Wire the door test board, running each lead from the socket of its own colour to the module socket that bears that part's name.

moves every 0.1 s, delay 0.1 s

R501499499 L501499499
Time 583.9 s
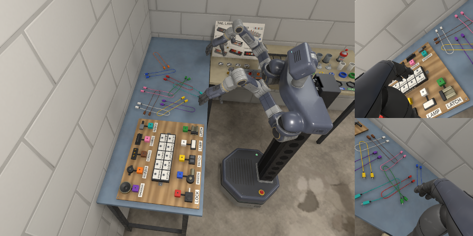C552 R572745581500600500400500510096t515488623i521606624m504606625r487607622l472604602e653745594 L552739464500600500600500490096t515512623i521394624m504394625r487393622l472396602e628738487

R501497499 L501497499
R501490498e500491500 L501491498e500491500
R501481498e500483500 L501482498e500483500
R502476498e499478500 L502476498e499478500
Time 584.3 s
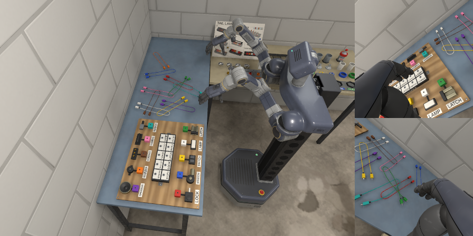C552 R571742581500600500400500510096t515488623i521606624m504606625r487607622l472604602e653743594 L552736464500600500600500490096t515512623i521394624m504394625r487393622l472396602e628736487

R502474499e498477500 L502475499e499477500
R501474499e499477500 L501475499e499477500
R501477499e499478500 L501477499e499478500
R501480498e501481500 L501480498e500480500
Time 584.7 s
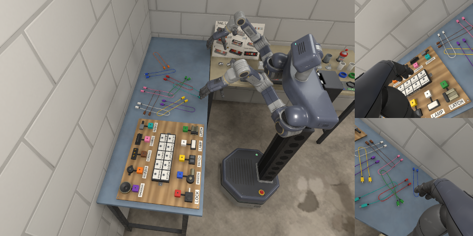C552 R572730581500600500400500510096t515488623i521606624m504606625r487607622l472604602e652733594 L553725464500600500600500490096t515512623i521394624m504394625r487393622l472396602e627726487

R501486498e502485500 L501487498e502485501
L501495499
L501499499
hold
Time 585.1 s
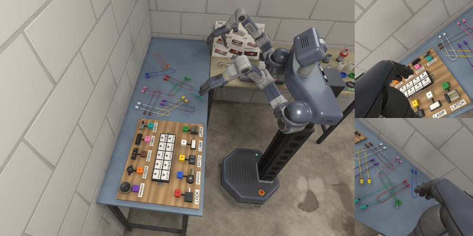C552 R572726581500600500400500510096t515488623i521606624m504606625r487607622l472604602e653726594 L553721464500600500600500490096t515512623i521394624m504394625r487393622l472396602e628719487

hold
hold
hold
Li499500500m500508500r500502501
Li497500500m500530494r500525500l501510505
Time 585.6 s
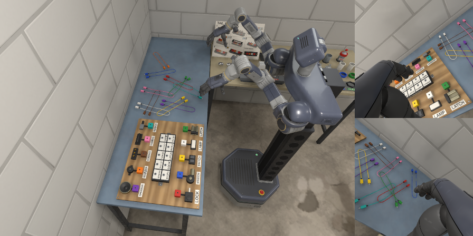C552 R572726581500600500400500510096t515488623i521606624m504606625r487607622l472604602e653726594 L552721464500600500600500490096t515512623i521394624m504394625r487393622l472396602e628719487

Li495500500m501553474r501555484l504540505
Li495500500m502552453r502560458l507563484
Lm502532456r502540445l506553458
Lr501514460l502526457
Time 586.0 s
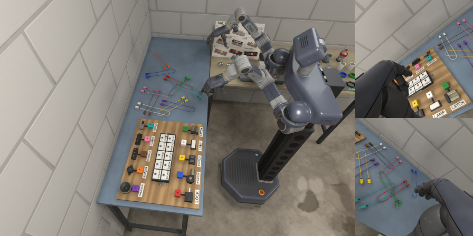C552 R572726581500600500400500510096t515488623i521606624m504606625r487607622l472604602e653726594 L552721464500600500600500490074t515512623i516395624m505452591r489454595l477448600e628719487

Lr501502483l501504471
Lr501500496l500499489
hold
Lr500500499l501500498
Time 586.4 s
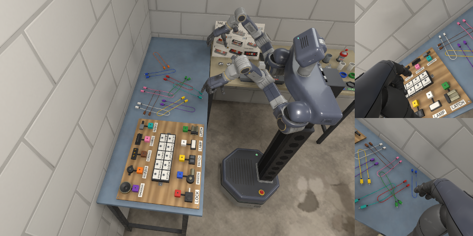C552 R572726581500600500400500510096t515488623i521606624m504606625r487607622l472604602e653726594 L552721464500600500600500490072t515512623i515395624m506457575r490460567l478461561e628719487

Ri499500500m500493500r500499500
Ri497500500m500467494r500480501l501492504
Ri495500500m501444473r501448487l503463506
Ri495500500m502448456r502437457l507439486
Rm501470460r502456447l507444457
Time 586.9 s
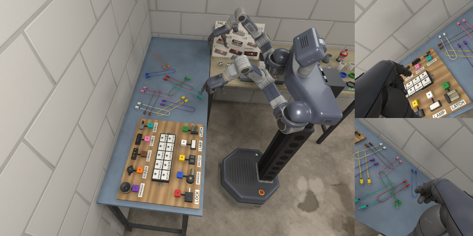C552 R572726581500600500400500510086t515488623i518605624m505573619r488584622l473593607e653726594 L552721464500600500600500490072t515512623i515395624m506457575r490460566l479461560e628719487

Rr502484459l505472452
Rr501498486l501496470
Rm501499494r500500498l500501493
Rr500500498l500500498
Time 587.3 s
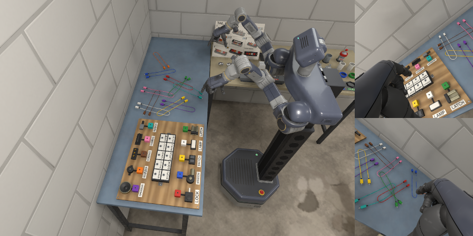C552 R572726581500600500400500510072t515488623i515605624m506544579r490540569l479539562e653726594 L552721464500600500600500490072t515512623i515395624m506457575r490460566l479461560e628719487

Rm500500496r500501496l500500498
Rl500500498
Rr500500498
hold
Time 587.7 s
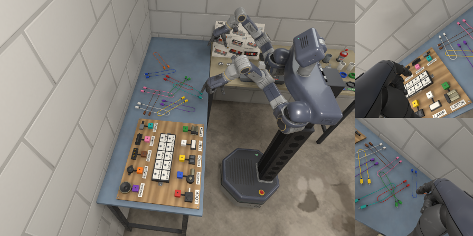C552 R572726581500600500400500510072t515488623i515605624m506543574r490540566l479539560e653726594 L552721464500600500600500490072t515512623i515395624m506457575r490460566l479461560e628719487

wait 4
R494504497498503501500t500505502i500489502
R486511494496506503500t500512502i500483502
R474519490493510505500t500511501i500484501
R464526487490514507500t500512500i500489500
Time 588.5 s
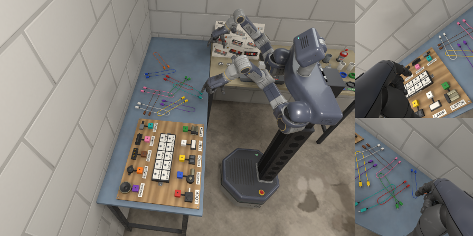C552 R568729580498600496401499514062t515493624i515596626m506543574r490540566l479539560e652729593 L553721464500600500600500490072t515512623i515395624m506457575r490460566l479461560e628719487

R459531486489516508500t500509500i500489500e482527494
R458533485488517508500t500511500i500488500e483526493
R457534484487518509500t500512500i500489500e481528490
R457533484487518509500t500510500i500488500e478529487
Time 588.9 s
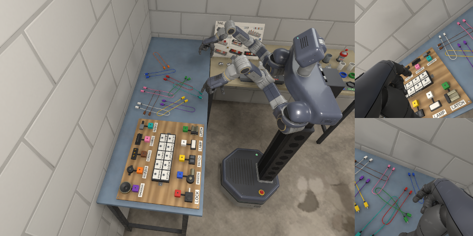C552 R550742574485597481408493538041t515506625i515580626m506543574r490540566l479539560e644739591 L552721464500600500600500490072t515512623i515395624m506457575r490460566l479461560e628719487

R457533484488518509500t500510500i500489500e478528485
R457534485488518509500t500509500i500494500e478528483
R457535484488518509500t500509500i500496500e476528480
R457535484488518508500t500504499i500493498e475526477
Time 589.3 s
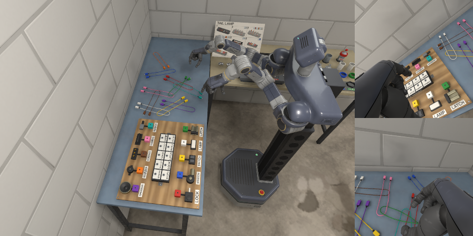C552 R530757567466589469422492563022t515519625i515568626m506543574r490540566l479539560e634752585 L552721464500600500600500490072t515512623i515395624m506457575r490460566l479461560e628719487

R458533484488518508500t501521494i503476492m500500498r500500498l500501498e475523476
R462530486489516508500t500503499i500498499m501500500r499500500l500501500e477520476
R472522489492512506500t502520494i503485494m500500499r500500499l500500499e482514481
R482514493495509504500t499494503i498514504m500500501r500500501l500500501
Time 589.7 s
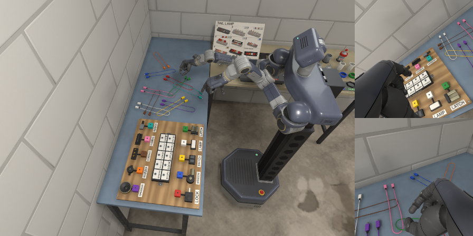C552 R510772560448578465441498581000t516534622i517552621m506543573r490540565l479540559e624762575 L552721464500600500600500490072t515512623i515395624m506457575r490460566l479461560e628719487

R492506497497505503500m500500501
hold
hold
hold
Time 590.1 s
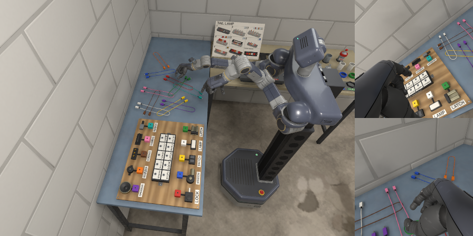C552 R505776558442574465448500586010t515529624i516565625m506543574r490540566l478539559e621764571 L552721464500600500600500490072t515512623i515395624m506457575r490460566l479461560e628719487

hold
hold
R501498498
hold
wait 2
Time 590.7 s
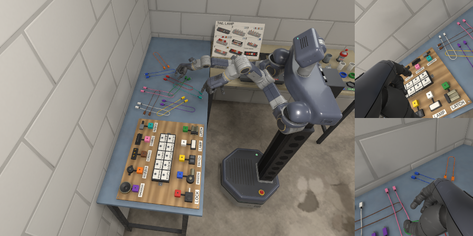C552 R505775558442574465448500586012t515527625i515566625m506543574r490540566l478539559e621764571 L552721464500600500600500490072t515512623i515395624m506457575r490460566l479461560e628719487

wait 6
L501499499
L499497498501500502500
L496493497502499504500e495502499
L494488496503498506500e490505498
L491484496504497508500e485506496
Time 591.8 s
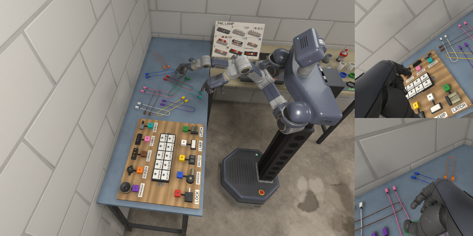C552 R505775558442574465448500586012t515527625i515566625m506543574r490540566l478539559e621764571 L551719464497600501600503491072t515512623i515395624m506457575r490460566l479461560e627719487

L488479495506497511500e482507495
L487474495506498514500e480509494
Re498500499 L487469495506498516500e477511492
L487466496507499518500e472513488
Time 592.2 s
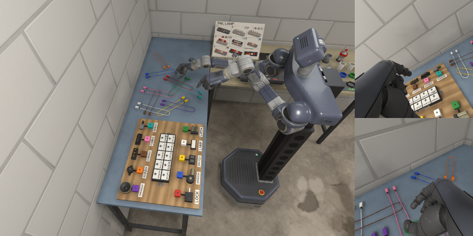C552 R505775558442574465448500586012t515527625i515566625m506543574r490540566l478539559e621764571 L545710463481598508598520495072t515512623i515395624m506457575r490460566l479461560e620723485

L489462498506500519500e472514487
L492461500505501520500e471514484
L496460504504504521500e468515480
L500461509503506521500e468516477
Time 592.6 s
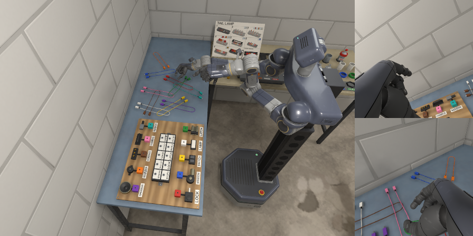C552 R505775558442574465448500586012t515527625i515566625m506543574r490540566l478539559e621764571 L539693463454587516588547499072t515512623i515395624m506457575r490460566l479461560e608728479

L504466515501508520500e469517474
L509472521499511519500e469518470
L513482527497513516500e470518467
L515493532494515513500e472518464
